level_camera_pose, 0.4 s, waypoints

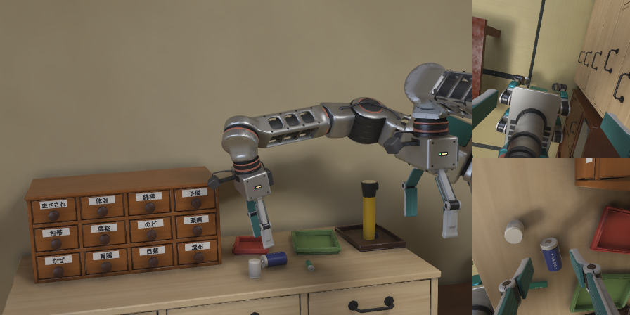R 46 482 1614, 17 97 20, -32 -14 94, 57. L 356 373 1266, 0 100 0, -21 0 98, 144. Camera 570, -1 18 98, 100 4 0
R512620653517597520468486594057 L589593567500600500479500598144

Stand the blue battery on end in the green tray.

R514636656516597520467486593057
